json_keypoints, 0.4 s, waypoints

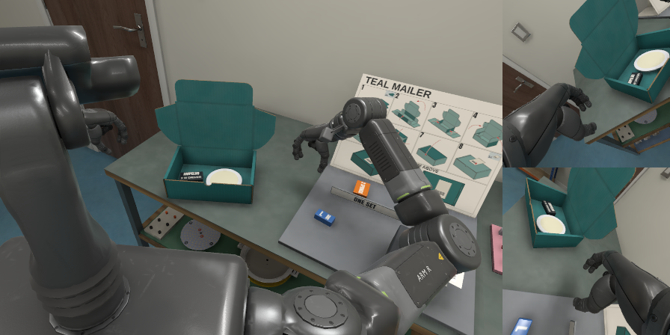R 578 -276 919, 0 0 -100, 69 72 0, 62, tips 15 8 124, 24 86 125, 6 85 125, -10 40 66, -21 39 59. L 546 258 954, 16 -8 -98, -89 42 -18, 32, tips 15 -23 125, 24 -70 125, 6 -70 126, -10 -40 66, -21 -39 59. Base. Camera -83 -154 1441, 76 5 -65, 8 -100 3
{"right": {"points": [578.5, -276.5, 1038.6, 549.6, -305.7, 918.5, 606.7, -246.5, 918.6], "thumb": [15.0, 8.3, 124.2], "index": [23.6, 85.8, 125.1], "middle": [6.4, 85.4, 125.0], "ring": [-9.7, 40.3, 65.8], "little": [-21.0, 39.3, 59.4]}, "left": {"points": [526.6, 267.0, 1071.6, 523.1, 268.8, 948.9, 569.0, 247.0, 958.2], "thumb": [15.0, -23.2, 124.7], "index": [24.2, -69.8, 124.8], "middle": [6.2, -70.1, 125.6], "ring": [-10.1, -40.0, 66.1], "little": [-21.1, -39.4, 59.5]}, "base": [0.0, 0.0, 0.000]}

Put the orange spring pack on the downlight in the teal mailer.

{"right": {"points": [580.9, -408.8, 1029.7, 562.6, -445.6, 909.7, 599.6, -372.3, 909.7], "thumb": [15.1, 9.1, 124.2], "index": [23.6, 85.6, 125.1], "middle": [6.4, 85.2, 125.0], "little": [-20.7, 39.4, 59.6]}, "left": {"points": [526.7, 266.8, 1071.6, 523.1, 268.7, 948.9, 569.2, 246.8, 958.2], "thumb": [15.0, -23.2, 124.8], "index": [24.2, -70.1, 124.6], "middle": [6.2, -69.5, 124.8], "ring": [-10.2, -40.1, 65.8], "little": [-21.0, -38.8, 59.5]}, "base": [-0.1, 0.0, 0.000]}
